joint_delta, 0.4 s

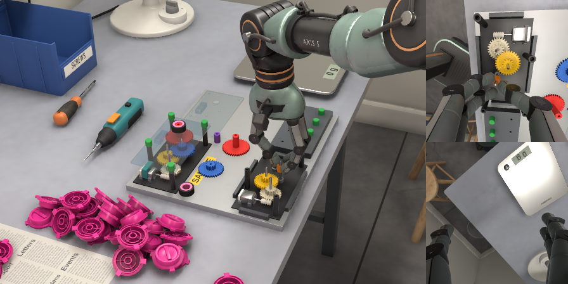R joints 57 -20 19 -11 -77 -70, 622 -18 216, 0 0 -100, 0 100 0, 126, tips 0 -75 146, 12 74 147, -12 74 147. L joints -21 25 95 27 -78 -148, 269 367 56, -9 -4 -100, 86 50 -9, 1, tips 0 9 146, 12 -11 148, -12 -6 146. Torso joints 889. Base. Camera -415 923 735, 69 -43 -59, -55 -83 -4

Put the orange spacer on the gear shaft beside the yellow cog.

R500500501500500500500 L512484463487521483499t500496498i500506498m500500500 B500500500
